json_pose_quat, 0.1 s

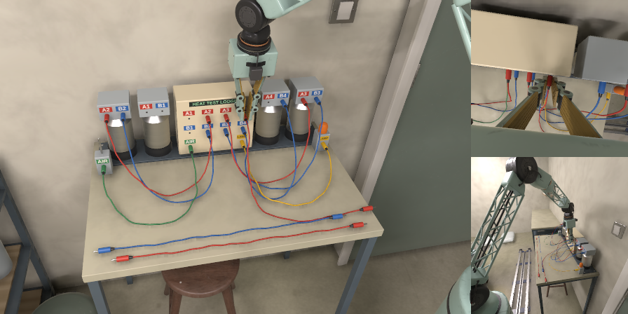R 484 -703 174, 0 -16 -99, -100 2 0, 12. Base. Camera 772 299 847, -20 -75 -63, -97 22 4
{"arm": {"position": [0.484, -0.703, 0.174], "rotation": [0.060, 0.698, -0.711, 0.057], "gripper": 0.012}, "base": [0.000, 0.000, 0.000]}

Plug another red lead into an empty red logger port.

{"arm": {"position": [0.483, -0.716, 0.174], "rotation": [0.063, 0.698, -0.711, 0.063], "gripper": 0.000}}
